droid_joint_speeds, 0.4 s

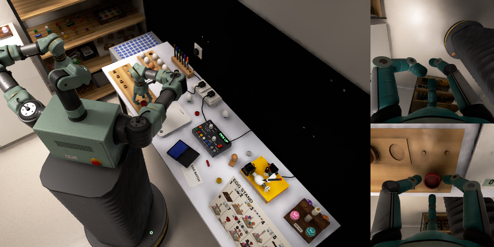R joints 78 16 -100 83 -127 90 28, 515 -46 61, 0 0 -100, -97 -26 0, 50, tips 0 -33 147, 28 16 146, -28 16 147. L joints 103 61 -97 119 -118 110 -68, 419 302 267, 0 0 -100, -1 -100 0, 10, tips 0 0 147, 16 -10 109, -16 -10 108. Torso joints 391. Base. Camera -520 -510 1362, 57 12 -81, 19 -98 0

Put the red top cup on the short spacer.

[-0.06, -0.03, -0.02, -0.07, -0.03, -0.06, -0.01, 0.65, 0.000, 0.000, 0.000, 0.000, 0.000, 0.000, 0.000, 0.000, 0.000, 0.00, 0.00, 0.00, 0.00, 0.00, 0.00, 0.00, 0.93, 0.000, 0.000, 0.000, 0.000, 0.000, 0.000, 0.000, 0.000, 0.000, 0.000, 0.000, 0.000, 0.000]
